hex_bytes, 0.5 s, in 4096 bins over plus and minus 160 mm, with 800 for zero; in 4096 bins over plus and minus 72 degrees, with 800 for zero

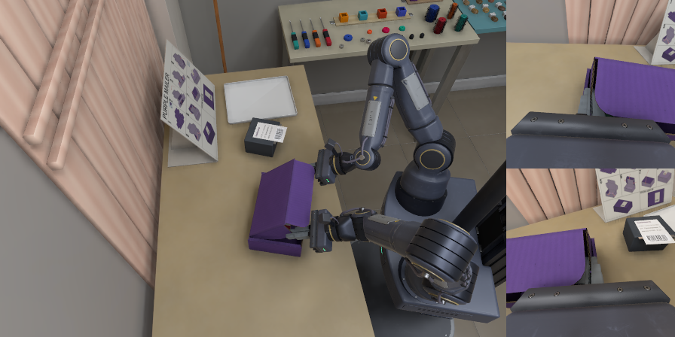R 96 999 677, -85 50 17, 21 3 98, 2. L 58 1002 457, -86 49 14, 13 -4 99, 2. Base. Camera 1928, -4 82 57, 100 5 0

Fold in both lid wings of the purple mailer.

800800800800800800FFF800800800800800800A31800800800
